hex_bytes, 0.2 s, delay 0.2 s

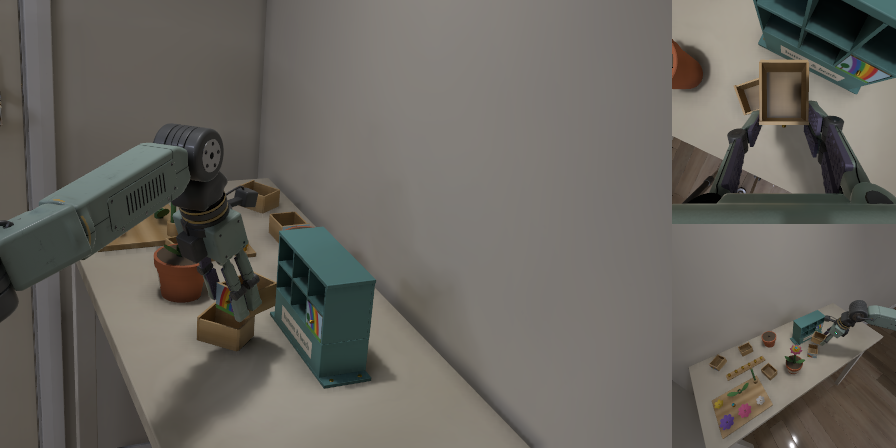R -99 641 1232, 22 94 26, 76 0 -65, 53. Base. Camera 746, 3 39 92, 100 -8 0

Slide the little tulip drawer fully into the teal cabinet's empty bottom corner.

85A70A8477527FD9DC9D9800800800
